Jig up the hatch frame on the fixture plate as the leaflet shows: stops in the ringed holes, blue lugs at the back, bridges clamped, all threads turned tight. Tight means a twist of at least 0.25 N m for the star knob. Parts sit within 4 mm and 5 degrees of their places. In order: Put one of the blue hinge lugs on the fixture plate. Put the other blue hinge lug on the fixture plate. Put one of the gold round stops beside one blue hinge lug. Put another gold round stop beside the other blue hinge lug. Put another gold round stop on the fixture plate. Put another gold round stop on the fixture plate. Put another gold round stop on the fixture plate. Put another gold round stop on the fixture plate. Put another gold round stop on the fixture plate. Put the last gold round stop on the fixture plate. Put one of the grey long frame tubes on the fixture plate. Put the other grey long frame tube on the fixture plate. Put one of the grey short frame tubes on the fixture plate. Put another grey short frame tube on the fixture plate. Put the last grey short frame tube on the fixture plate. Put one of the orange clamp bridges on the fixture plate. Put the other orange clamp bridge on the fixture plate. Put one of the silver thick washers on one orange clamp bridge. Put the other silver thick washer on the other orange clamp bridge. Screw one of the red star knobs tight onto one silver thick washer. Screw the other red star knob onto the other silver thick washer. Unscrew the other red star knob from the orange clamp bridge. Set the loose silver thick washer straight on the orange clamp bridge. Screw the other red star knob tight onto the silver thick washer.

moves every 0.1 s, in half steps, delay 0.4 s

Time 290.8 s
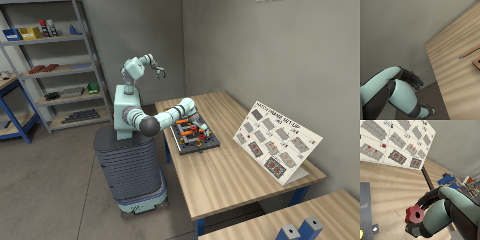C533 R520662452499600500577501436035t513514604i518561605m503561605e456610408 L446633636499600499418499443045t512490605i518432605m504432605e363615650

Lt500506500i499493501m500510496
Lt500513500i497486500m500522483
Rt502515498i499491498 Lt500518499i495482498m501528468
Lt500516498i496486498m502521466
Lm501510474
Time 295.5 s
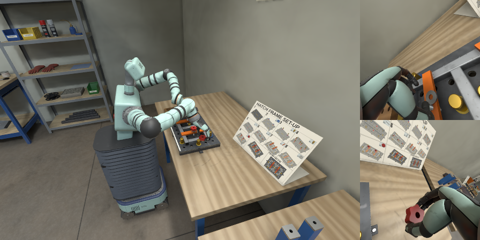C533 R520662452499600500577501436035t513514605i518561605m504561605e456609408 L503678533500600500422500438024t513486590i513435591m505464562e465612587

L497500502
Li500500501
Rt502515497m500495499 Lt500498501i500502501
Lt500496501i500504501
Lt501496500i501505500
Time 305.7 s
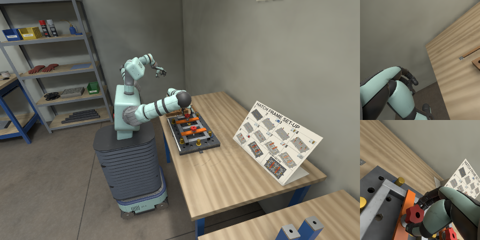C533 R500672533501600499600499491035t513514604i519561605m503562605e493607466 L445633636500600499418499443029t513489591i513432592m505464562e361614649

R498498497
hold
R500500496
R500504496501500502500
R499508494502500503500
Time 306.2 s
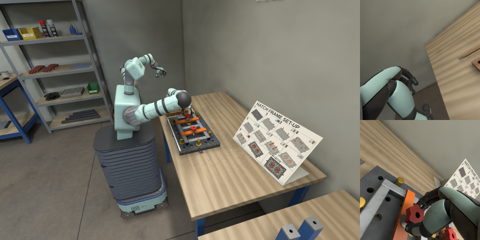C533 R500672533501600499600499491035t513514605i518561605m503561605e493607466 L445632635500600499418499443029t513489591i513432592m505464562e361614650

R500508496
R498506497 L498496497
R498508497500502500500t501517497i499489498
R498508497500504500500t501519496i499488497m500494498
R498508497500504500500t501521495i499487497m500493498
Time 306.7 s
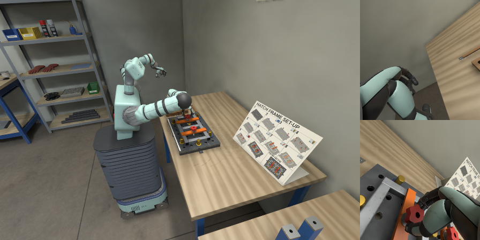C533 R500674532500600500600500491035t513514605i518561605m503561605e493608465 L445632635500600499418499443029t513489591i513432592m505464562e361614650

R498508497500522500500
R500508496500566500500
R498508497500602500500
R496508498498616501500
R495508496498618501500
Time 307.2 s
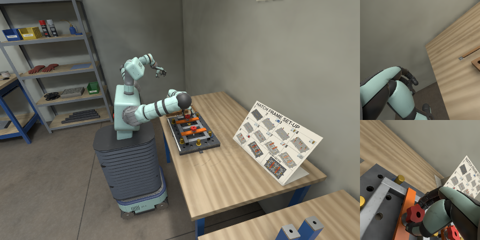C533 R500674532500600500599500483034t513515604i518561605m503561605e493608467 L445632635500600499418499443029t513489591i513432592m505464562e361614650

R495508496500618500500
R496508498500618500500e502526536
R495502496498616501500e503526521
R494502497498616501500e509538504 Le504504502
R495502498500618500500e514546488
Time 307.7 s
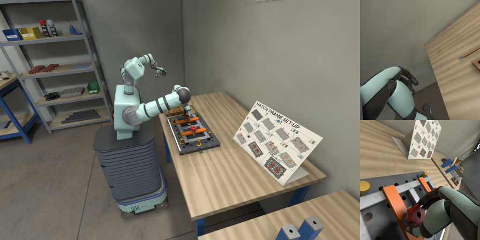C533 R499675532500600501534501406034t513514604i518561605m503561605e493611484 L445633636500600499418499443029t513489591i513432592m505464562e362614650

R495502498500618500500
R496502500500618500500
R496502500500618500500
R498502501500618500500
R498502501501600502500
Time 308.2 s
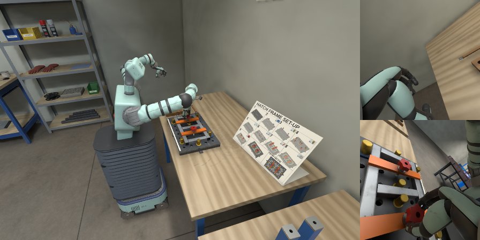C533 R499675532501600500431501428034t513514604i518561605m503561605e496621482 L445632635500600499418500443029t513489591i513432592m505464562e362614650

R500502500501554502500
hold
R498502501
hold
R500500500t500513498i499492498m501496499
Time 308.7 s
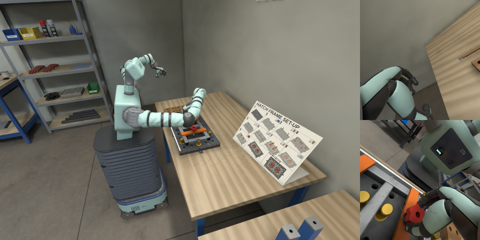C533 R499675532500600500400500509034t513514604i518561605m503561605e497643467 L445632635500600499418500443029t513489591i513432592m505464562e361615650

R502498499501500502500t500502500i500499500m500499500
R497496499t500499500i500501500m500501500
R487496501t500498500i500501500m500501500
R478498494500494500500t500498500i500502500m500502500
R474498474500480500500t499500500i500503500m500503500
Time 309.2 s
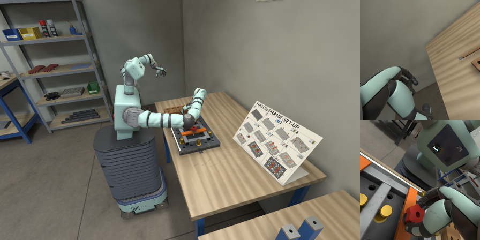C533 R499675533500600500400500510036t514513604i518563605m503562605e497643467 L445632635500600499418499443029t513489591i513432592m505464562e362614650

R467498461500468500500t500499500i500507500m500508500
R456498467500464500500t500502500
R450498485500464500500t499505500
R457496513501462502500t496508500i500502500
R475496533499462503500t493509500
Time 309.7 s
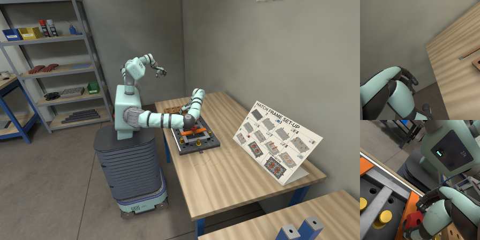C533 R493675528500600500400500493053t514501604i518567605m503567605e497642464 L446632635500600499418499443029t513489591i513432592m505464562e361615650

R501500543498460501500
R528502537500460500500t488497500
R546502516500462500500t491490500
R551500489500462500500t496488500
R543498466502464499500t500489500
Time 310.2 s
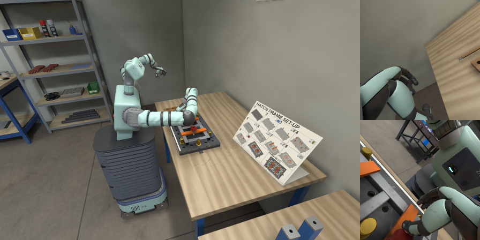C533 R486675531499600500407500463039t516518604i518570605m503570605e498636472 L445632635500600500418500443029t513489591i513432592m505464562e362614650

R529496454501464497500t504492501
R509496447499464498500t508496501
R491496448500464500500t509501501
R470496459500464500500t507507501
R458498478500464500500t501509501
